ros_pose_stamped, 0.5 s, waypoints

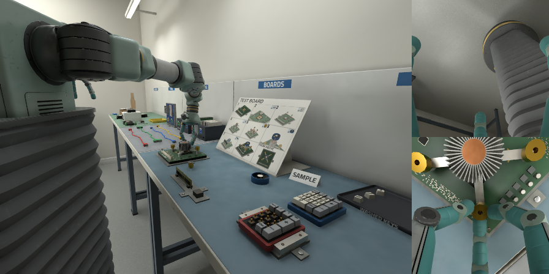R 565 -381 50, -27 8 -96, 75 64 -16, 14, tips 0 -17 147, 10 12 144, -11 5 145. L 444 90 283, 0 0 -100, 0 -100 0, 142, tips 0 82 147, 71 -41 147, -71 -41 147. Base. Camera -409 -476 300, 97 2 -22, 1 -100 -1
right_pose: {position: {x: 0.5655, y: -0.3806, z: 0.0503}, orientation: {x: -0.424, y: -0.894, z: 0.023, w: 0.141}}
right_gripper: {position: 0.0139}
right_thumb: {thumb_x: 0.0000, thumb_y: -0.0171, thumb_z: 0.1470}
right_index: {index_x: 0.0102, index_y: 0.0118, index_z: 0.1443}
right_middle: {middle_x: -0.0110, middle_y: 0.0053, middle_z: 0.1445}
left_pose: {position: {x: 0.4439, y: 0.0905, z: 0.2828}, orientation: {x: -1.000, y: -0.001, z: 0.001, w: 0.001}}
left_gripper: {position: 0.1421}
left_thumb: {thumb_x: 0.0000, thumb_y: 0.0820, thumb_z: 0.1466}
left_index: {index_x: 0.0711, index_y: -0.0411, index_z: 0.1465}
left_middle: {middle_x: -0.0711, middle_y: -0.0410, middle_z: 0.1465}
base: {forward: 0.0000, left: 0.0000, turn_left: 0.000}

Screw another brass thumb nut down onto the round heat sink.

right_pose: {position: {x: 0.5633, y: -0.3798, z: 0.0505}, orientation: {x: -0.414, y: -0.899, z: 0.022, w: 0.143}}
right_gripper: {position: 0.0184}
right_thumb: {thumb_x: 0.0000, thumb_y: -0.0203, thumb_z: 0.1473}
right_index: {index_x: 0.0129, index_y: 0.0132, index_z: 0.1447}
right_middle: {middle_x: -0.0129, middle_y: 0.0068, middle_z: 0.1448}
left_pose: {position: {x: 0.4437, y: 0.0903, z: 0.2828}, orientation: {x: -1.000, y: -0.001, z: 0.001, w: 0.001}}
base: {forward: 0.0000, left: -0.0001, turn_left: 0.000}
